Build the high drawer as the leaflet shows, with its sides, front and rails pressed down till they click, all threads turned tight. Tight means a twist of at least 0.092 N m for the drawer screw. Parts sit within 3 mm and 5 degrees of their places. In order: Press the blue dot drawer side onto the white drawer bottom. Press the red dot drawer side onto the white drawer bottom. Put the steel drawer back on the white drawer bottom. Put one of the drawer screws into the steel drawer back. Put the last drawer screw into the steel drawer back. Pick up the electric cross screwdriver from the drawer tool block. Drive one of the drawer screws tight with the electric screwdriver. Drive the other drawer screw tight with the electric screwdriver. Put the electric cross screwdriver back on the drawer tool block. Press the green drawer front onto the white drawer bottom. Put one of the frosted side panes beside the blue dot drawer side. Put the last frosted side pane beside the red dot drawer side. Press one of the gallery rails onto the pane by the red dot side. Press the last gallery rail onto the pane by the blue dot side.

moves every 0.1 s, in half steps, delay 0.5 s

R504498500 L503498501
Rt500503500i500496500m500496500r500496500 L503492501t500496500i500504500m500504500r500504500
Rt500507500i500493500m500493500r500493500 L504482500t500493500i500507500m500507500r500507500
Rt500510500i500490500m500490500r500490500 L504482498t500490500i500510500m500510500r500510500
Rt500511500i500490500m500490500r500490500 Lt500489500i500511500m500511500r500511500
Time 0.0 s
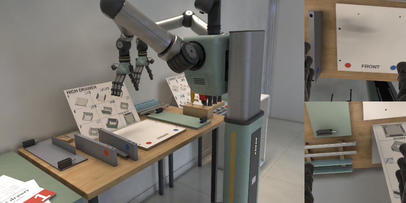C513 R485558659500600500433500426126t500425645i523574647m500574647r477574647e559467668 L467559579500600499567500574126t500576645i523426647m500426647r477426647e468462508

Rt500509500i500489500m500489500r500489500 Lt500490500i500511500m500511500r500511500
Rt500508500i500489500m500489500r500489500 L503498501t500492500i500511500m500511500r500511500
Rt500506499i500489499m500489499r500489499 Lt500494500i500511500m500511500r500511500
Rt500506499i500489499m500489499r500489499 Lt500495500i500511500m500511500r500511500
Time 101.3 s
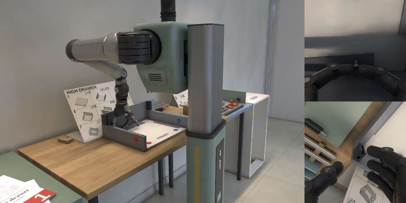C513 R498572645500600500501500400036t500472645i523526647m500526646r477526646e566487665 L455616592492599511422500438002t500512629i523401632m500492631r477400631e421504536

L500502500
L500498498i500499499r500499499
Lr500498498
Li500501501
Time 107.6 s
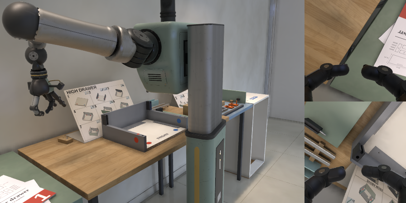C513 R498571645500600500501500400021t500478629i523602629m500516631r477602630e566487665 L393564496500600501475501403016t500518629i523397629m500484630r477397629e419479429

Rm500503501r500504496
L502498502
Rt500501500
Rr500503498
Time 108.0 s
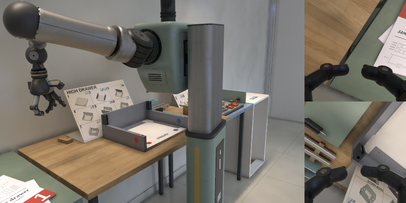C513 R498571645500600500501500400016t500480628i523601630m500513630r477599632e566487665 L393564497500600500475500403016t500518629i523397629m500484630r477397629e419479429

hold
Rr500503497 B501504508
B502512525
Rr500501499 B504520542
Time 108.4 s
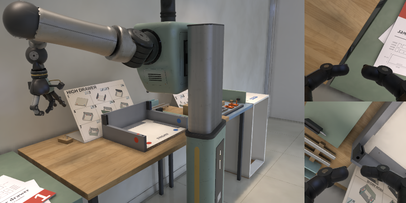C513 R498571645500600500501500400017t500482629i523603629m500516630r477600632e566487665 L393564497500600500475500403016t500518629i523397629m500484630r477397629e419479430

L496504489 B505525553
B505526554
B504523546
B502515530
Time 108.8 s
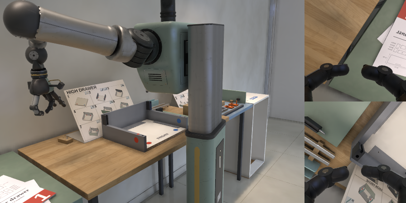C513 R493572643500600500504500400016t500482629i523603629m500516631r477602629e560487665 L394564492499600500478499402016t500518629i523397629m500484630r477397629e421479425

B501505512
hold
hold
hold
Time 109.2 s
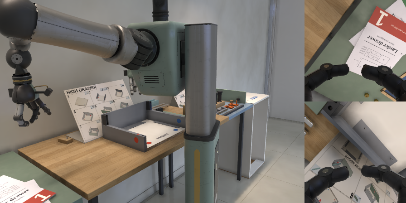C513 R467571625501600500519500402016t500482629i523603629m500516631r477603629e531487659 L392565461500600501493501400016t500518629i523397629m500484630r477397629e430479400

hold
hold
hold
hold
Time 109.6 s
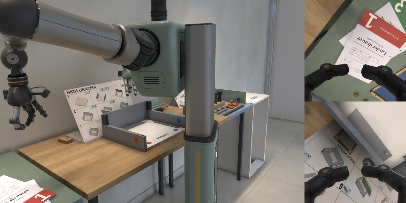C513 R465572625500600500521500402016t500482629i523603629m500516631r477603629e528487658 L394564459499600500495500400016t500518629i523397629m500484630r477397629e432479397

hold
hold
R480472482
R454448463500502500500
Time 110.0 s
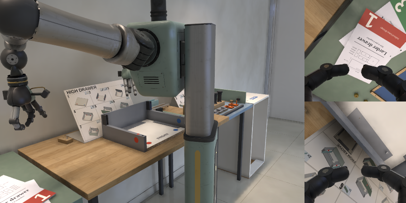C513 R465571624500600500521500402016t500482629i523603629m500516631r477603629e527487658 L393564457500600500495500400016t500518629i523397629m500484630r477397629e432479397

R425460443500504500500
R407486431500508500500
R403498427500516502500e375446456
R407500429500528504500
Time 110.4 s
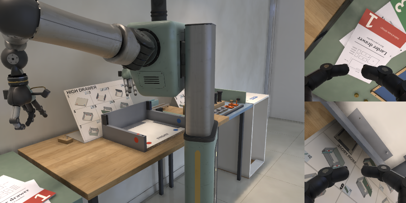C513 R463569623500600500521500402016t500482629i523603629m500516631r477603629e525485658 L393564458500600500495500400016t500518629i523397629m500484630r477397629e432479397

R417498435500548506500
R425498441500566508500
R429498447500578508500
R431498449502584508500e423494449
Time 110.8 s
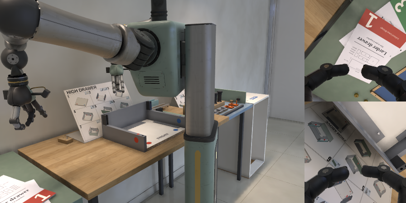C513 R444565609500600501514501401016t500482629i523603629m500516631r477603629e501471651 L393564458500600500495500400016t500518629i523397629m500484630r477397629e432479397

R431498449502586508500e423494441
R431500447504584508500e427488431
R433500449504582506500e427486419
R433498449506584506500e429492413
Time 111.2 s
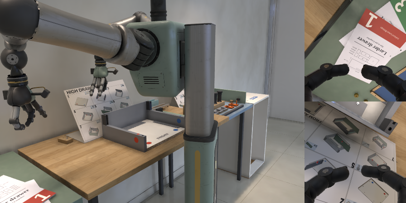C513 R427564596497600503469502405016t500482629i523603629m500516631r477603629e481468641 L393564458500600500495500400016t500518629i523397629m500484630r477397629e432479397

R433498451506584504500e433494403
R433500451506584504500e435506399
R433498451508584504500e441508391
R437504455508580502500e447520391
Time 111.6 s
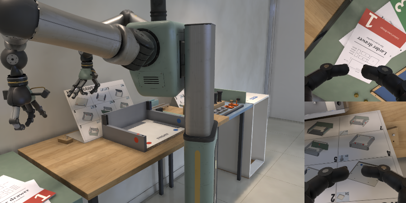C513 R411565585496600509418502442016t500482629i523603629m500516631r477603629e465465625 L393564458500600500495500400016t500518629i523397629m500484630r477397629e432479397

R448524463506566502500e453542411
R460550471504552502500e459560431
R478582484502532502500
R492604496502512502500
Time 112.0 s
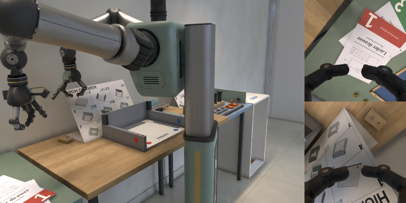C513 R395565574502599516400502503016t500482629i523603629m500516631r477603629e451465603 L393564458500600500495500400016t500518629i523397629m500484630r477397629e432479397

R500622500
R502622502500500502500
R502616500
R502606500e492594486
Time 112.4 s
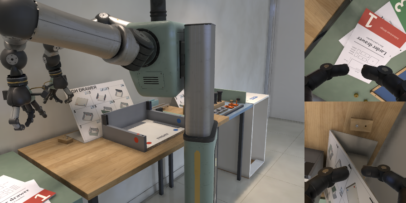C513 R386575567509598517409501542016t500482629i523603629m500516631r477603629e442477588 L393564457500600500495500400016t500518629i523397629m500484630r477397629e432479397

R504570500e498570492
R504534502e500536494
R502508502e500516496
Re500508496
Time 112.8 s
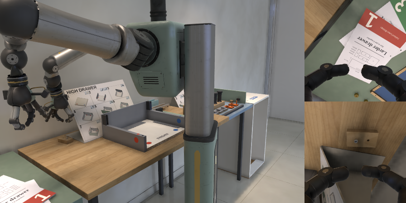C513 R386602567509598518410501543016t500482629i523603629m500516631r477603629e438495585 L393564458500600500495500400016t500518629i523397629m500484630r477397629e432479397

hold
hold
hold
hold
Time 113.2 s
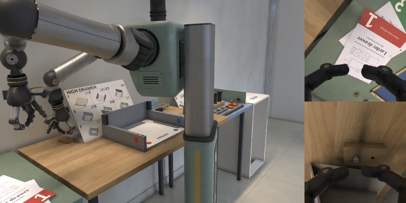C513 R386612567509598518410500543016t500482629i523603629m500516631r477603629e438505584 L393564458500600500495500400016t500518629i523397629m500484630r477397629e432479397

R504498504
hold
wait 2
R502500502
R502504504
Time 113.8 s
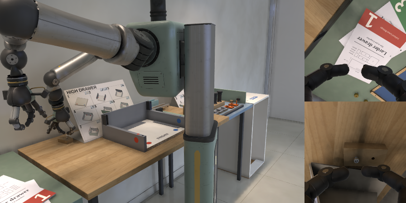C513 R386612567508598518410500543016t500482629i523603629m500516631r477603629e438505585 L393564458500600500495500400016t500518629i523397629m500484630r477397629e432479397

R504508504
R504508504
R502508504
R502508504
R504508502
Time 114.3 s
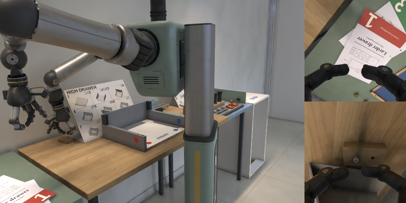C513 R386613568508598518410500543016t500482629i523603629m500516631r477603629e438505585 L393564458500600500495500400016t500518629i523397629m500484630r477397629e432479397

R504506502498500502500
R502506502
R502506502e500522496
R504506502
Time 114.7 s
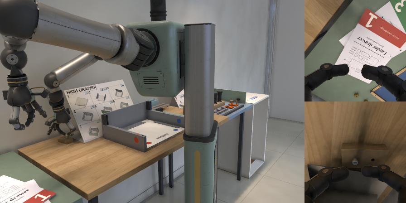C513 R386615568508598518410500543016t500482629i523603629m500516631r477603629e438507584 L393564458500600500495500400016t500518629i523397629m500484630r477397629e432479397

R504508502
R502508502
R504506500
R504506502
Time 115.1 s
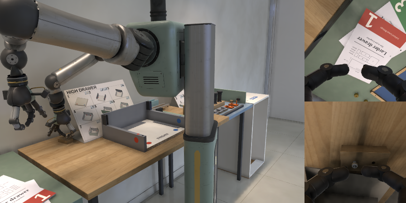C513 R386617568508598517410500543016t500482629i523603629m500516631r477603629e438509585 L393564458500600500495500400016t500518629i523397629m500484630r477397629e432479397

R504506502
R504498502
Rt500500501
R502498502
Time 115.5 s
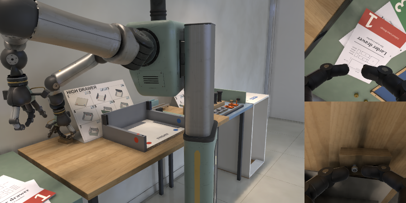C513 R386619568508598517410500543016t500482629i523603629m500516631r477603629e438511585 L393564458500600500495500400016t500518629i523397629m500484630r477397629e432479397

hold
hold
hold
hold
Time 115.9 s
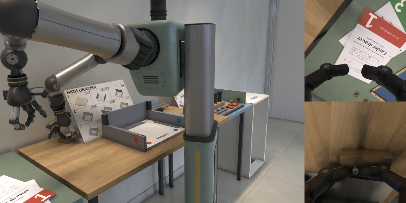C513 R386619568508598517410500543016t500482628i523603629m500516630r477603629e438511585 L393564458500600500495500400016t500518629i523397629m500484630r477397629e432479397

R502494500
R502490498502502498500
R502490498
R504496498500500500500
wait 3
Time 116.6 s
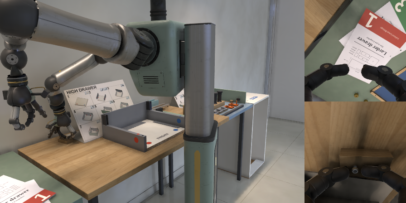C513 R386618568508598517410500543016t500482629i523603629m500516631r477603629e438511584 L393564458500600500495500400016t500518629i523397629m500484630r477397629e432479397

hold
Rt500502500m500498500
Rt500505500m500495500
hold
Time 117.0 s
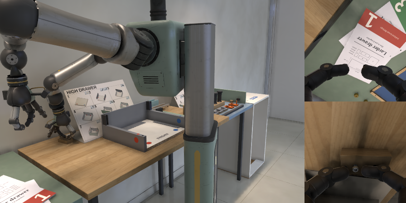C513 R386618568509598518410500543016t500482629i523603629m500516631r477603629e438511584 L393564458500600500495500400016t500518629i523397629m500484630r477397629e432479397

Rt500505500m500495500
Rt500504500m500495500
Rt500504500m500495500
Rt500504500m500495500
Rt500500498i500499501m500498498r500499501
Rt500502497i500496504m500495496r500496504
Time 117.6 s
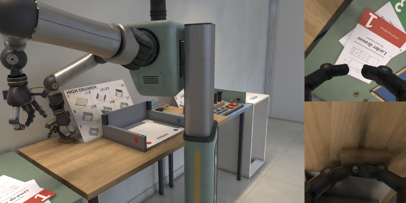C513 R386618568509598518410500543009t500486629i523603629m500512631r477603629e438511584 L393564458500600500495500400016t500518629i523397629m500484630r477397629e432479397

Ri500494505r500494505
Rt500504498i500494505m500494497r500494505
Ri500494505m500493497r500494505
Rt500505498i500494505r500494505
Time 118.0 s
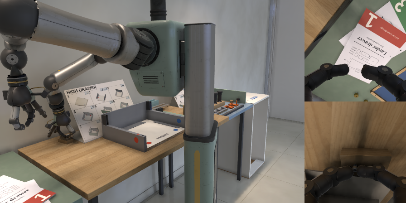C513 R386617568509598518410500543003t500489630i523603629m500509632r477603629e438511584 L393564458500600500495500400016t500518629i523397629m500484630r477397629e432479397

Ri500493505m500492496r500493505
hold
Rt500505497i500502498r500502498
Ri500503498r500504497
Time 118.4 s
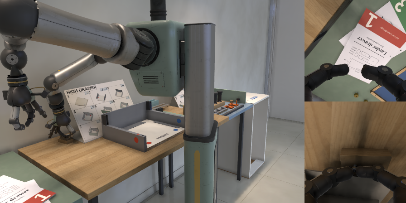C513 R386618568509598517410500543003t500488629i523597634m500509630r477597634e438511584 L393564458500600500495500400016t500518629i523397629m500484630r477397629e432479397

Ri500505497r500505496
Ri500505497r500505496
Ri500502498r500505496
Ri500502498r500505496
